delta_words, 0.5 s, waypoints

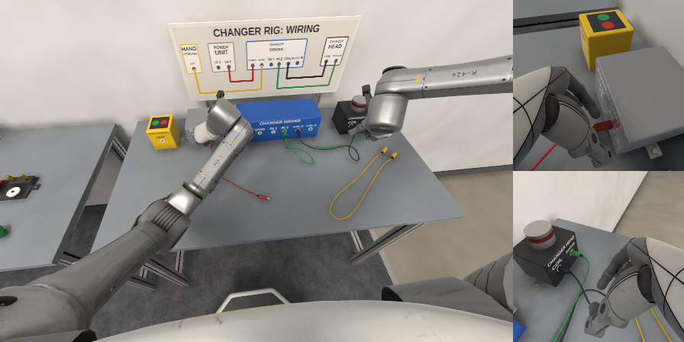R 350 480 526, -25 84 48, 96 15 24, 10, tips 17 32 122, 18 70 123, 7 47 80, -11 44 71. L -173 558 587, 15 83 53, 96 -25 12, 11, tips 17 -31 122, 18 -70 124, 7 -47 80, -11 -44 70. Base. Head -7 53. Camera 627, 0 80 60, 100 0 0

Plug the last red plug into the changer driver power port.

R right 0 open 1t500500499i500499500m500500500r500500499 L right 34 up 28 near 56 tipaway 1 cw 27 tipleft 3 close 1t499500500i500501500m500500500r500500500 B500500500
